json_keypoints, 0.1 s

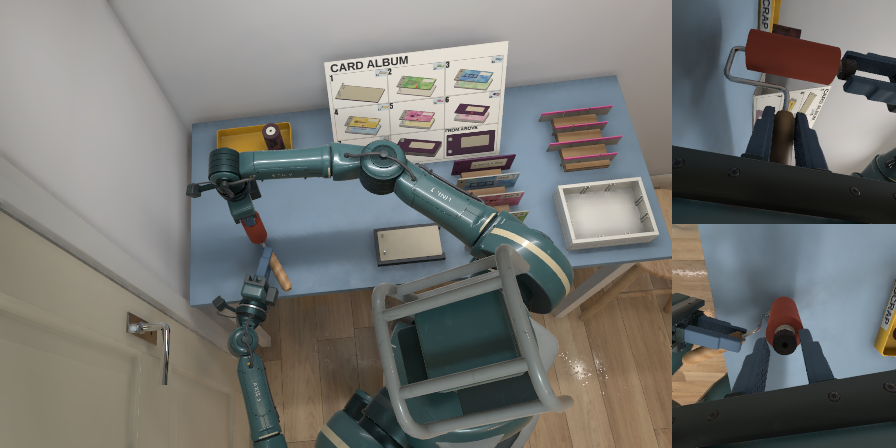R 585 -9 969, -2 4 -100, 86 -51 -3, 33. L 509 23 894, 47 -88 -6, -1 -7 100, 21. Base. Camera 46 183 2119, 29 -24 -93, -76 -65 -7
{"right": {"points": [587.3, -13.3, 1088.7, 562.4, 4.5, 969.7, 608.3, -22.8, 967.9]}, "left": {"points": [452.8, 128.8, 900.8, 508.4, 21.4, 914.7, 508.8, 24.2, 873.5]}, "base": [0.0, 0.0, 0.000]}

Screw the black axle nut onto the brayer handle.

{"right": {"points": [586.0, -12.9, 1088.8, 559.2, -2.7, 969.2, 611.1, -15.3, 968.5]}, "left": {"points": [452.6, 128.6, 900.8, 508.3, 21.9, 904.6, 508.6, 23.3, 884.3]}}
